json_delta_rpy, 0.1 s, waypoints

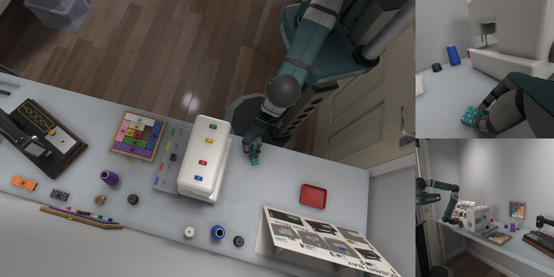R 298 318 27, -4 75 -66, 100 5 0, 3, tips 15 32 124, 16 57 126, 6 44 73. Base. Camera 633 549 1141, -13 -31 -94, -96 27 5

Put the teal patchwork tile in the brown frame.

{"arm": {"position": {"x": 0.5, "y": 0.5, "z": 0.9}, "rotation": {"roll": 0.0, "pitch": 0.0, "yaw": 0.1}, "grip": 0.00, "thumb": {"thumb_x": 0.1, "thumb_y": 4.7, "thumb_z": -1.3}, "index": {"index_x": -0.1, "index_y": -3.5, "index_z": -0.8}, "middle": {"middle_x": 0.0, "middle_y": -0.1, "middle_z": -2.1}}, "base": {"forward": -0.1, "left": 0.0, "turn_left": 0.0}}
